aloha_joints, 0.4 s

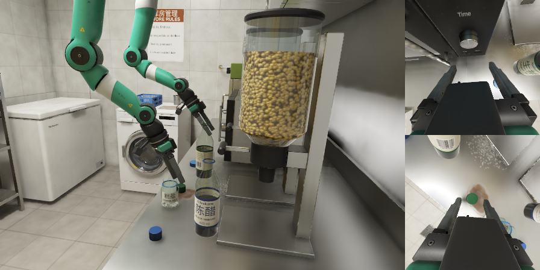R joints -16 -19 72 1 -29 -24, 192 -142 52, 39 12 -91, 61 -77 16, 54. L joints -1 -25 94 -1 -34 1, 253 199 137, 58 0 -81, 0 -100 0, 80. Torso joints 593. Base. Camera 405 -916 431, -16 95 -27, 98 17 3
[-0.011, -0.432, 1.641, -0.018, -0.586, 0.023, 1.00, -0.287, -0.332, 1.262, 0.010, -0.510, -0.425, 0.68, 0.593, 0.000, 0.000, 0.000]

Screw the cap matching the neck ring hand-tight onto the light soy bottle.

[-0.010, -0.432, 1.641, -0.016, -0.587, 0.021, 1.00, -0.285, -0.029, 0.950, 0.002, -0.843, -0.418, 0.68, 0.593, 0.000, 0.000, 0.000]
